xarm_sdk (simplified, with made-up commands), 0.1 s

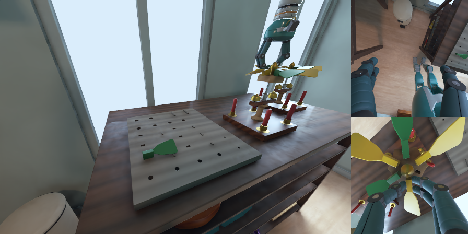R 383 -639 238, 1 1 -100, 72 70 1, 8, tips 0 -13 145, 12 11 147, -12 12 146. L 472 244 358, 0 0 -100, 0 -100 0, 126, tips 0 75 145, 12 -74 147, -12 -74 147. Base. Head -35 25. Camera 183 -53 255, 74 -52 -42, -57 -82 0
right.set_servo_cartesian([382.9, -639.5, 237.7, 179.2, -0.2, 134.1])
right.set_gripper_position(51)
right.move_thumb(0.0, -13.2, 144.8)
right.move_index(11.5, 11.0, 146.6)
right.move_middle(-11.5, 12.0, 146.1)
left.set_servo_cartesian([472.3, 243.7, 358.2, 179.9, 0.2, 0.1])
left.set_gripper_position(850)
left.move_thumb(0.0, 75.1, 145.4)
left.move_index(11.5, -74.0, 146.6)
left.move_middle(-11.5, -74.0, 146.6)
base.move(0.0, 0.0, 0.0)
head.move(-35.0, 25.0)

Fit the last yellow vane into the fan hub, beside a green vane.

right.set_servo_cartesian([382.9, -639.5, 233.7, 179.2, -0.2, 134.1])
right.set_gripper_position(60)
right.move_thumb(0.0, -14.8, 144.8)
right.move_index(11.5, 12.5, 146.6)
right.move_middle(-11.5, 13.5, 146.1)
left.set_servo_cartesian([472.3, 243.6, 358.2, 179.9, 0.2, 0.1])
base.move(0.1, 0.1, 0.0)
head.move(-34.9, 25.0)
